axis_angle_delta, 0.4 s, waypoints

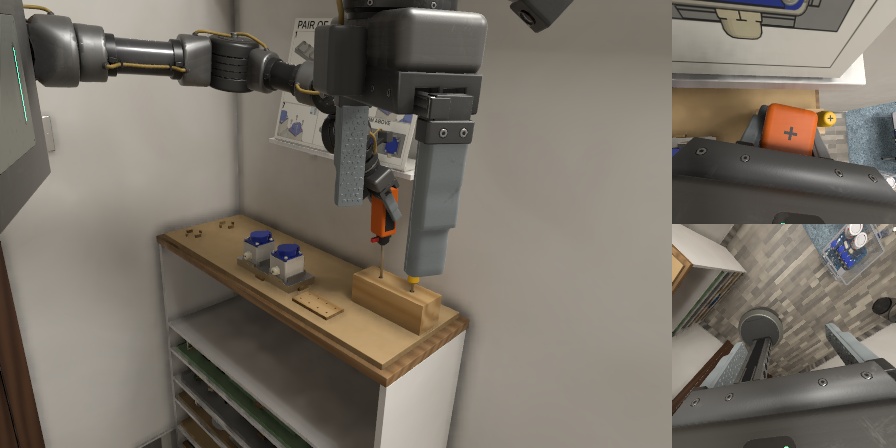R 442 -396 467, 0 0 -100, 0 -100 0, 110. L 740 202 246, 55 16 -82, 26 -97 -1, 42. Base. Camera 316 -661 570, 32 88 -35, 95 -32 5

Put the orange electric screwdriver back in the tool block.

right position: -0.1 0.0 0.0
left position: 0.1 0.1 -0.9; rotation: 0.01 0.02 1.00 1.9; gripper: 3.2
